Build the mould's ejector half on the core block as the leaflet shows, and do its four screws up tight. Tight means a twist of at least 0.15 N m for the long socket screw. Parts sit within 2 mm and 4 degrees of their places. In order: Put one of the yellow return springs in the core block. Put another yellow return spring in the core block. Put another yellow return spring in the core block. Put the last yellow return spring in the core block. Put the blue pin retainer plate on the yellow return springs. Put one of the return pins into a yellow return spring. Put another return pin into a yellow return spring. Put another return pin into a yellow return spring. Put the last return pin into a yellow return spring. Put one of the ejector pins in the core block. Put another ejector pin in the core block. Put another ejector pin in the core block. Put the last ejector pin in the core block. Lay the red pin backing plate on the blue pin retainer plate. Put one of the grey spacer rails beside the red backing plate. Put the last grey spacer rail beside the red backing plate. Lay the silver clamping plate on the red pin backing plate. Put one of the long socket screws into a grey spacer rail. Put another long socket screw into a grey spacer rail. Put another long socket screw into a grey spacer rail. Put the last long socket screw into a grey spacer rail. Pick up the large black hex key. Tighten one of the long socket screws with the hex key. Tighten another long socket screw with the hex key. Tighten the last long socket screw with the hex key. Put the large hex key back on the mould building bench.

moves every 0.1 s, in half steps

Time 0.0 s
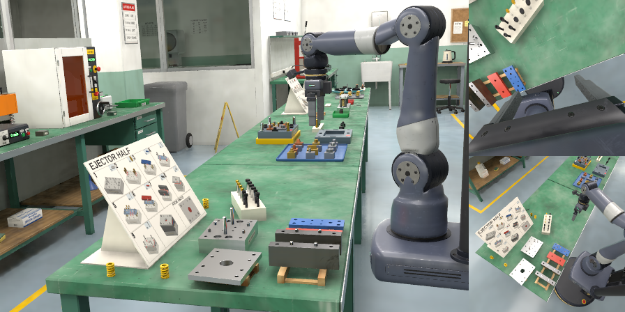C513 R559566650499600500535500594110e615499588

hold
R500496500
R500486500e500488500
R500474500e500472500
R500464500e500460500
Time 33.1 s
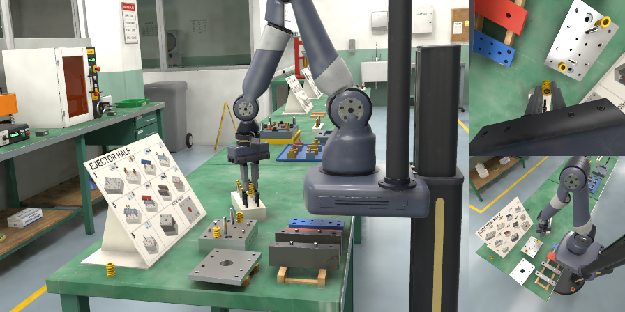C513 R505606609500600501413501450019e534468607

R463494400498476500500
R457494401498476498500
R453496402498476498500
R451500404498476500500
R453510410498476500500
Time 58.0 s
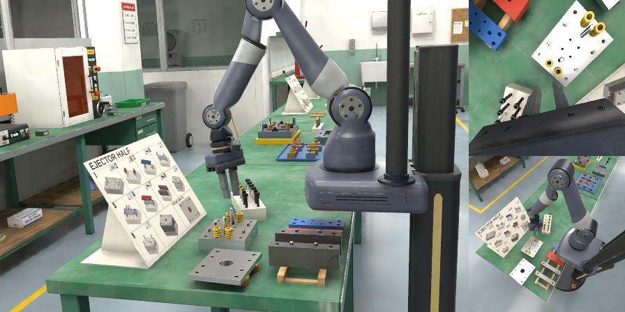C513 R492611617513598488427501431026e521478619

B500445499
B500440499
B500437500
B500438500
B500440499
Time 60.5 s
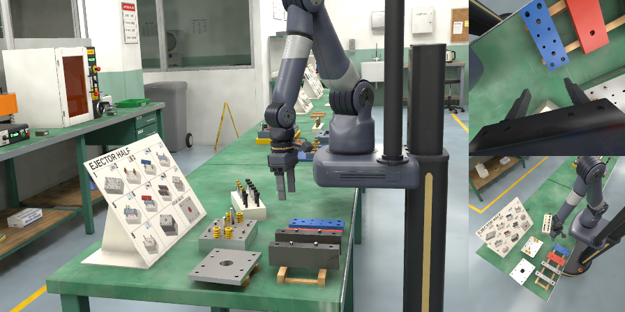C513 R532614618505600498457501410070e549475635

R570504430501482504500
R571506434501482504500
R565510444501482504500
R544520461499486504500
R522528480499490502500
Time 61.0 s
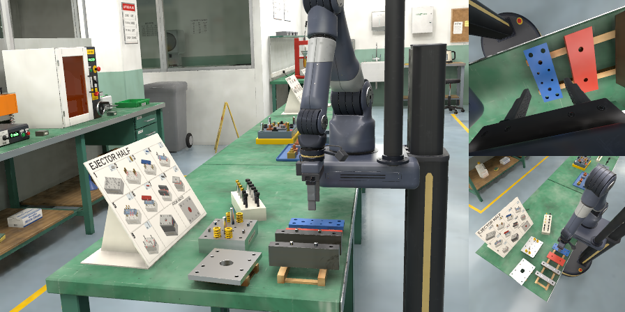C513 R550617601501600500473501404070e560477621

R507520494
R502506500500498500500
hold
hold
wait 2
R499500502
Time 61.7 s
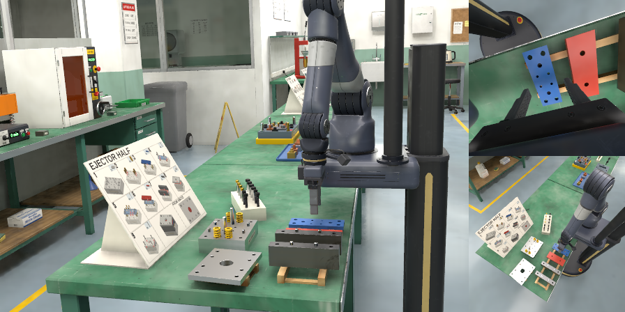C513 R550619600500600501474501403070e560479618

hold
hold
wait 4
R504514507
R507530513
R506542509
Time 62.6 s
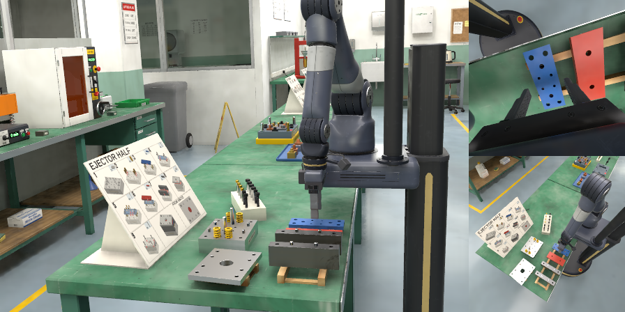C513 R551624602501600501474501403070e558481616

R503544503
R500538502
R500526502
R500514502
hold
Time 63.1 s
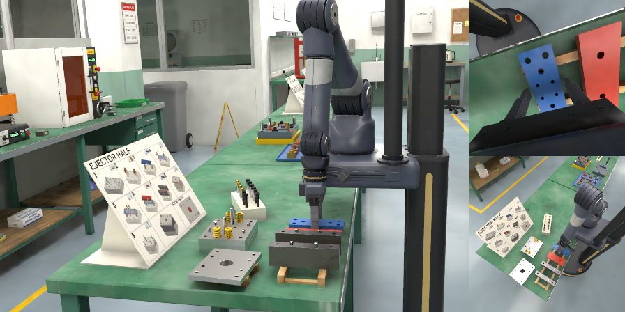C513 R551632602500600501474501403070e554489609

hold
R500498502500500500460
R500498502500500500460
R500500502498500500460
R500500502498500500460
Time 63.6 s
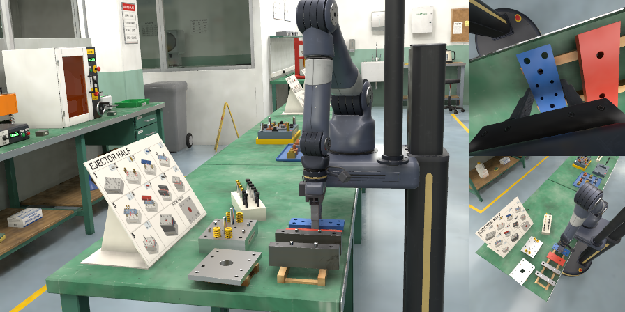C513 R551631602500600500474500403056e554489609

R500500502500500500490
R500500502500500500490
R500500502500500500490
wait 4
R500482502500506500500
R500464502500514500500
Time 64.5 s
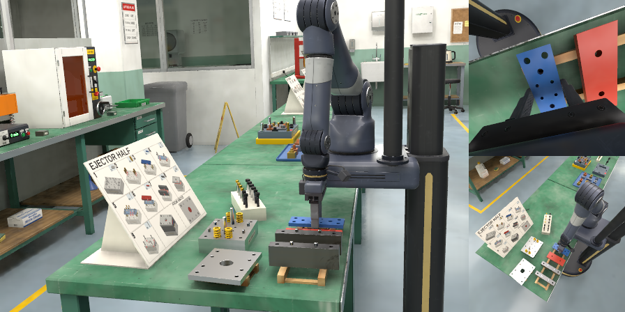C513 R551629602500600500471500404056e555488610

R500444500500524500500
R498434500500532500500
R485438499500538500500
R473452498500538500500
R456468496500538500500
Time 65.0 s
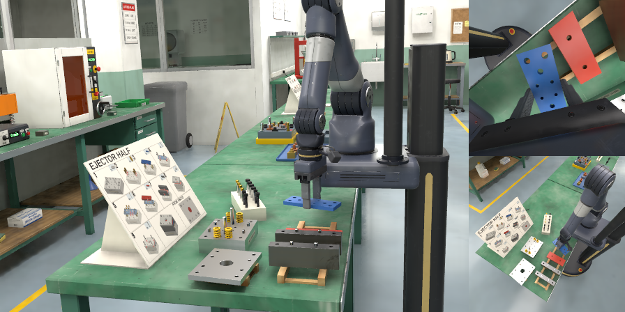C513 R547615601501600500442501419056e560477622

R443478495500538502500
R437484494500538502500
R437486494500536500500
R437488494498536500500
R435486493499538502500
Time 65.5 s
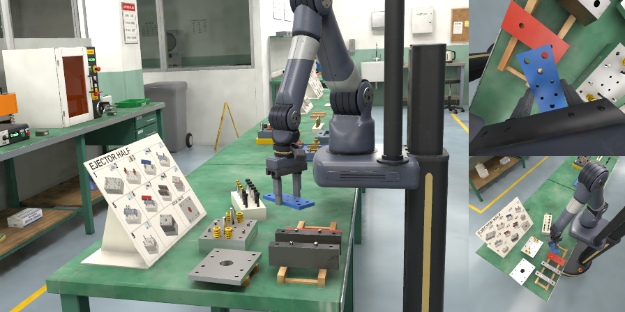C513 R531612600501600500419501441056e553477626

R435486495500538502500
R435486495500538500500
R435486495500538500500
R435484493500538500500
R437486494500538502500
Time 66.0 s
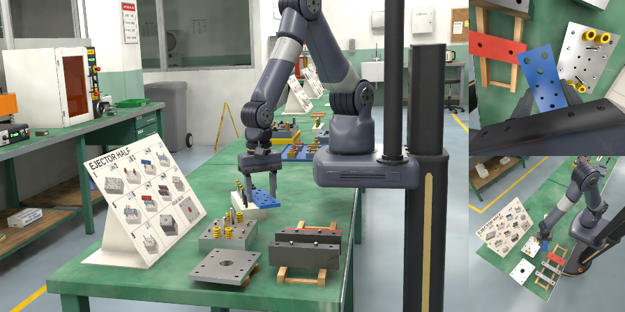C513 R511609597501600500402501478056e546480628

R437486494500536502500
R435486495498536500500
R437488494498538500500
R445496494500538502500
R458504495500534502500
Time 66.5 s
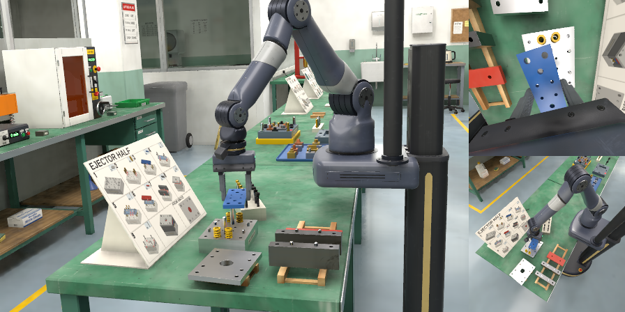C513 R496608596500600500401500510056e539485629

R475512500500528500500
R490516500500520500500
hold
hold
R502494501
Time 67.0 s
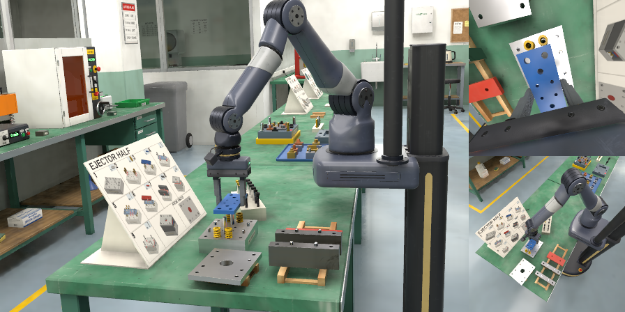C513 R492611595500600500403500525056e535488628

R502496501
hold
hold
R504494501
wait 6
R498498492
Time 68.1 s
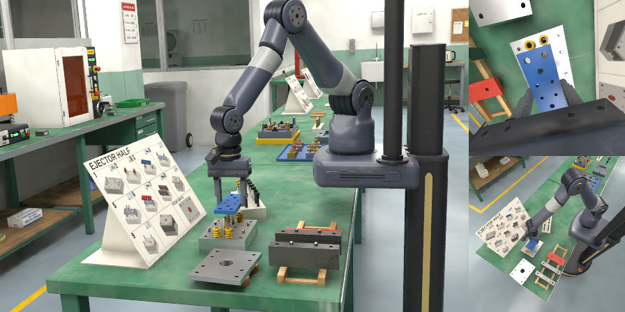C513 R492611595500600500403500525056e535488628

R494500483
R493502477
R491502479
R495502487498502500500
R498502492
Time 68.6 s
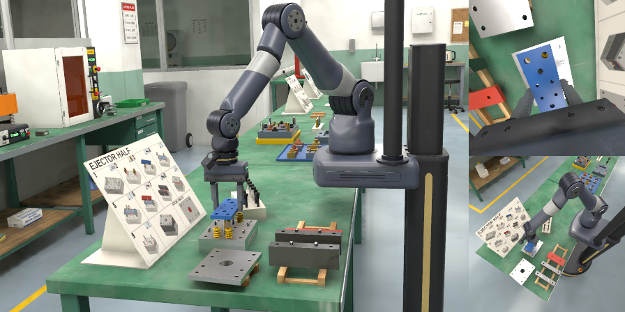C513 R490613590500600499403501526056e534491625

R501502498
R500502500
R500500502
R502500501
R502498501
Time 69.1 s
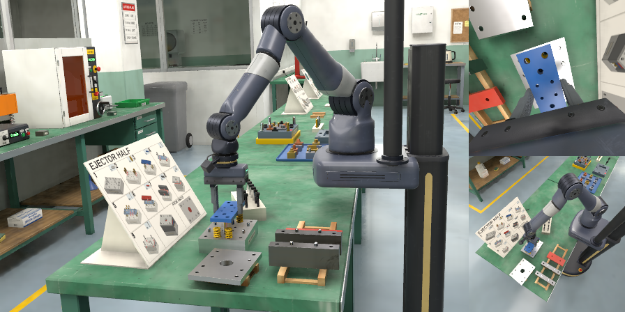C513 R490615589500600499403500526056e533493624

hold
hold
R502508501
R502522501
R502520501
R502510501
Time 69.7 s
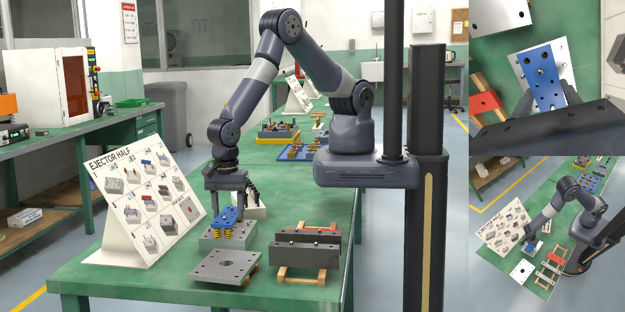C513 R490619589500600499403500526056e532495623

R502502501
hold
hold
R502498501502500500514
R502498501502500500509
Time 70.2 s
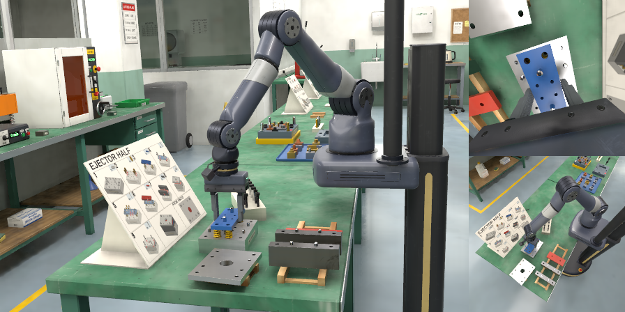C513 R490620589500600500403500526061e531496623

hold
hold
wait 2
R502476501
R503454505
R508442527498504500500
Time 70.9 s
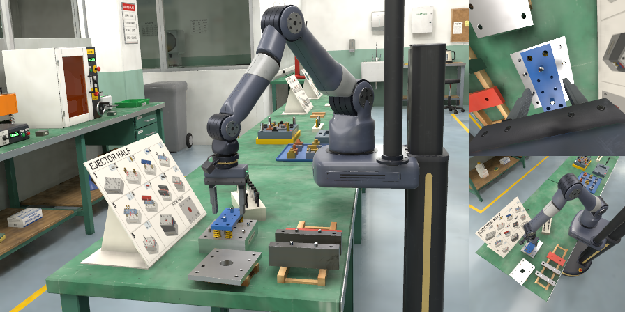C513 R490614590500600500403500526065e533493624

R517446554500506500460
R525464578500508500460
R530486592500508500460
R534496601500508500500
R534498601500506500500
